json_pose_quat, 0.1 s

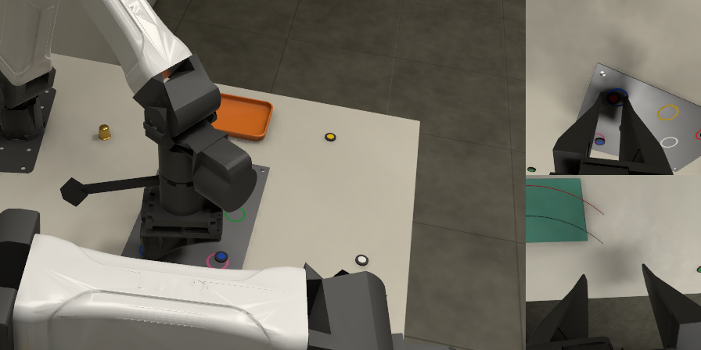R 399 -295 128, -4 6 -100, 2 100 6, 75. L 278 61 14, 1 -2 -100, 0 100 -2, 29. Camera 359 -603 804, 6 71 -70, 100 -1 8
{"right": {"position": [0.399, -0.295, 0.128], "rotation": [0.023, -0.007, -0.999, -0.029], "gripper": 0.075}, "left": {"position": [0.278, 0.061, 0.014], "rotation": [0.006, -0.002, 1.000, -0.009], "gripper": 0.029}}

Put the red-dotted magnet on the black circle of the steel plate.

{"left": {"position": [0.277, 0.061, 0.014], "rotation": [0.005, -0.002, 1.000, -0.010], "gripper": 0.014}}
